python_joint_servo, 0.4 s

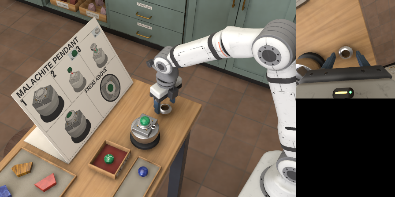R joints 0 21 111 0 48 -168, 541 1 34, 0 0 -100, -20 -98 0, 66. Torso joints 424. Camera 105 712 1039, 38 -53 -76, -81 -59 0
arm.servo_j([-0.003, 0.364, 1.931, -0.004, 0.843, -2.932])
arm.gripper.move(0.066)
torso.move(0.424)

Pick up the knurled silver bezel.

arm.servo_j([-0.004, 0.393, 1.946, -0.004, 0.799, -2.930])
